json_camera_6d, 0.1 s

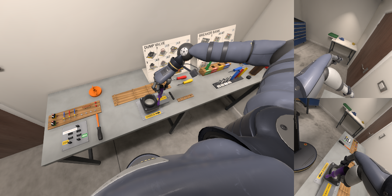R 79 -47 616, 1 53 85, -92 33 -20, 20, tips 16 28 124, 24 61 125, 7 65 125, -11 43 56, -22 42 51. L -506 -2 180, -65 -15 74, 63 -65 42, 96, tips 15 12 123, 21 -106 124, 4 -106 125, -13 -107 122, -28 -104 102. Base. Head -22 57. Camera 1614, 0 -54 -84
{"right": {"position": [0.079, -0.047, 0.616], "rotation": [0.385, 0.778, -0.497, -0.923, 0.332, -0.197], "gripper": 0.020, "thumb": [0.016, 0.028, 0.124], "index": [0.024, 0.061, 0.125], "middle": [0.007, 0.065, 0.125], "ring": [-0.011, 0.043, 0.056], "little": [-0.022, 0.042, 0.051]}, "left": {"position": [-0.506, -0.002, 0.180], "rotation": [-0.419, -0.741, -0.524, 0.630, -0.653, 0.420], "gripper": 0.096, "thumb": [0.015, 0.012, 0.123], "index": [0.021, -0.106, 0.124], "middle": [0.004, -0.106, 0.125], "ring": [-0.013, -0.107, 0.122], "little": [-0.028, -0.104, 0.102]}, "base": [0.000, 0.000, 0.000], "head": [-0.390, 1.000]}

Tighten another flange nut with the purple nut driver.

{"right": {"position": [0.079, -0.046, 0.620], "rotation": [0.625, 0.661, -0.416, -0.781, 0.529, -0.332], "gripper": 0.005, "thumb": [0.019, 0.053, 0.115], "index": [0.022, 0.050, 0.121], "middle": [0.006, 0.051, 0.119], "ring": [-0.011, 0.044, 0.056], "little": [-0.021, 0.041, 0.052]}, "left": {"position": [-0.506, -0.002, 0.180], "rotation": [-0.419, -0.741, -0.524, 0.630, -0.653, 0.420], "gripper": 0.096, "thumb": [0.015, 0.012, 0.123], "index": [0.021, -0.106, 0.124], "middle": [0.004, -0.106, 0.125], "ring": [-0.013, -0.107, 0.122], "little": [-0.028, -0.104, 0.102]}, "base": [0.000, 0.000, 0.000], "head": [-0.388, 0.998]}
